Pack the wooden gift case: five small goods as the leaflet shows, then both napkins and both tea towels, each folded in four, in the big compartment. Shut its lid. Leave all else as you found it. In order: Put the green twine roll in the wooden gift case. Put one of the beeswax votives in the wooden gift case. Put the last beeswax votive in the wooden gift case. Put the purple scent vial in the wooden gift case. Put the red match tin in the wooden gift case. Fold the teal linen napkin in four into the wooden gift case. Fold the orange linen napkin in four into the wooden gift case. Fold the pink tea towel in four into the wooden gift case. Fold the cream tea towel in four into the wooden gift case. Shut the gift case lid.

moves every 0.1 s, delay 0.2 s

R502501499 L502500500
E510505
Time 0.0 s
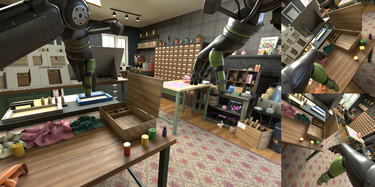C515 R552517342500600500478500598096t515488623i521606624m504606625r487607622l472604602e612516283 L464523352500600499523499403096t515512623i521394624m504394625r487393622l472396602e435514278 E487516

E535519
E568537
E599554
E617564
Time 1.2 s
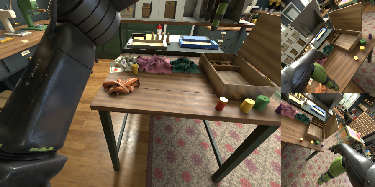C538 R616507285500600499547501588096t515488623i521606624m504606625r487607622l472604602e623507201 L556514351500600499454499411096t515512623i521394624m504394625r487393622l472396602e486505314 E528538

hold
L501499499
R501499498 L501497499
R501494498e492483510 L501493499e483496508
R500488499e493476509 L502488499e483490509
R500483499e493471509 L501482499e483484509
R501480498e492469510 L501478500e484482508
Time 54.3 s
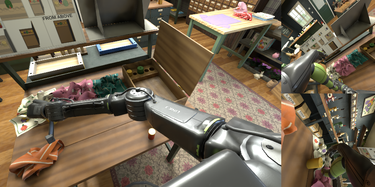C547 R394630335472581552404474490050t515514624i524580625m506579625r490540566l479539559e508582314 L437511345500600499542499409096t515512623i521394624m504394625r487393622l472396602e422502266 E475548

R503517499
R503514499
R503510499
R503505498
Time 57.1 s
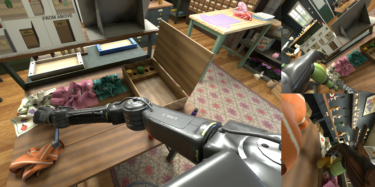C547 R394640334473581552404474490032t515522625i524568625m506571625r490540559l479539554e506587309 L437511345500600499542499409096t515512623i521394624m504394625r487393622l472396602e422502266 E475548

Rr500501499l500501499
Rt501513497m500493498r499501499
Rl500501499
R503499498t501514497r500502499
R503492498
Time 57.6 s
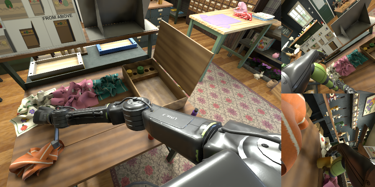C547 R394640334473581552404474490032t515522624i523568625m506571625r490541557l478541551e506587309 L437511345500600499542499409096t515512623i521394624m504394625r487393622l472396602e422502266 E475548

R503482499t501515497
R503470500i500493499
R503462499e495477509
R504459499e495474510
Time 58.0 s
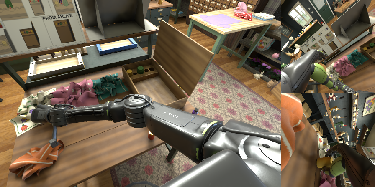C547 R394635334473581552404474490032t515522624i523568625m506571625r490543556l478542551e507586311 L437511345500600499542499409096t515512623i521394624m504394625r487393622l472396602e423502266 E475548

R506460501e495475509
R512464506500502500500e499480509
R519469511500504500500e503484510
R526481517500507500500e509490510
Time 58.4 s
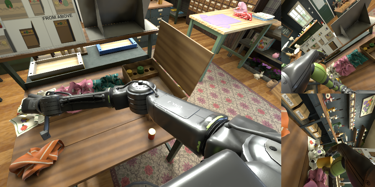C547 R395618335473581552404474490032t515522624i524567625m506571625r490543556l478542551e509577318 L437511345500600499542499409096t515512623i521394624m504394625r487393622l472396602e423502266 E475548

R531490522500509500500
R533495524500510500500
R534497524500510500500
R534498523500509500500
